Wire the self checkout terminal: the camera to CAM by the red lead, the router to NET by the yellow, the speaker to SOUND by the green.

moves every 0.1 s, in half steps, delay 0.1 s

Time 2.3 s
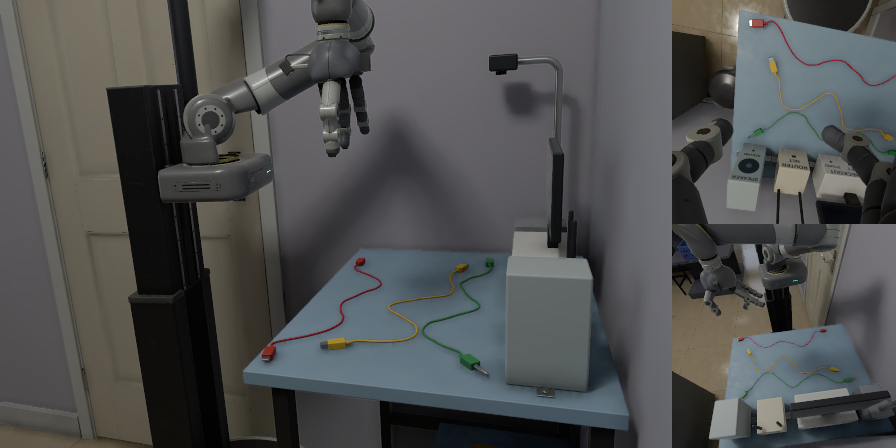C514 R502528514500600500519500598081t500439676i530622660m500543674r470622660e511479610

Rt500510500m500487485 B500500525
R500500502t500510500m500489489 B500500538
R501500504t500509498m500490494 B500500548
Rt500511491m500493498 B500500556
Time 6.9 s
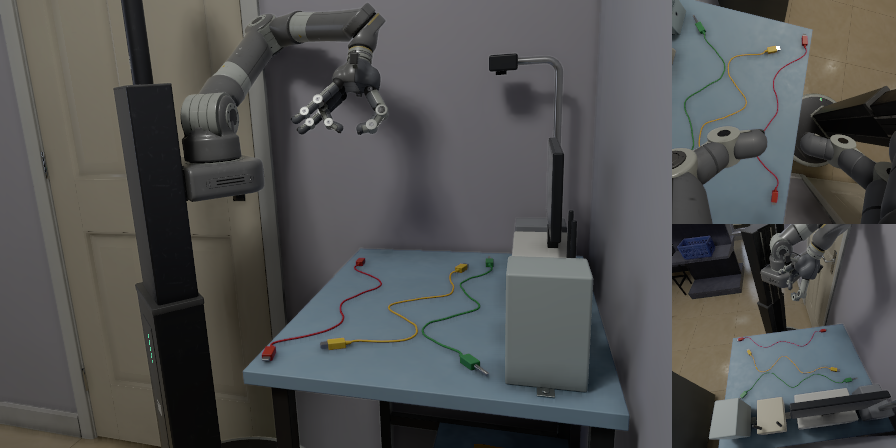C514 R506530577481585451402485511030t500472658i530622660m500525660r470622660e449464681

R496490472481450525500e455484501
R500486471479448525500e457484499
R506480470479446527500e461486500
R514476470478446529500e465488499
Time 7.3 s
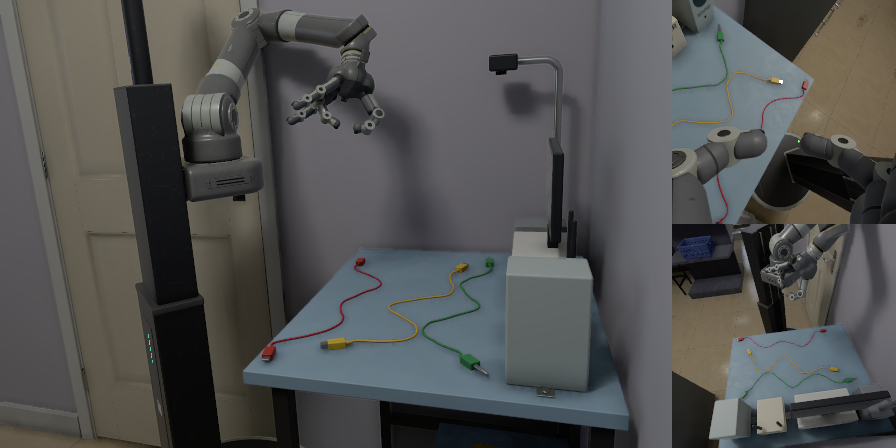C514 R506527570489574433409465476030t500472658i530622660m500525660r470622660e439460680

R522474471476444532500e467490499
R529470471472442533500e469492498
R535464474470442533500e471494500
R540462477469442535500e476496501
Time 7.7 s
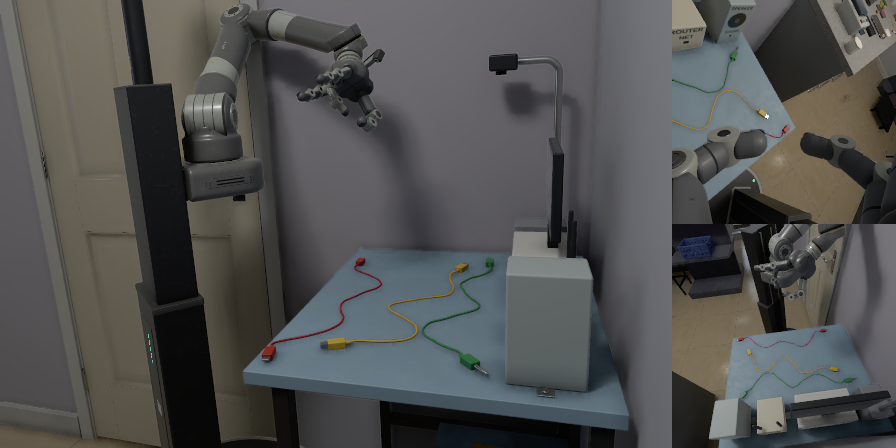C514 R513519563508557418443435450030t500472658i530622660m500525660r470622660e433457679

R545458480467442538500e478498501
R548458484466442540500e482500502
R549458491464442541500e485504505
R551462499462442543500e487504505
